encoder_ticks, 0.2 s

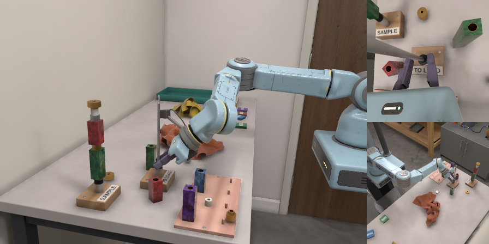R joints 6 85 77 97 69 -90 122, 644 338 67, 75 12 -65, 15 -99 -1, 30. Torso joints 525. Base. Camera 421 1055 399, 21 -93 -29, -97 -23 3
2111,3016,2929,3157,2835,1022,3441,30,525,0,0,2048

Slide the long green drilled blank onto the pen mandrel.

2118,3002,2929,3188,2849,1005,3464,30,525,0,0,2048
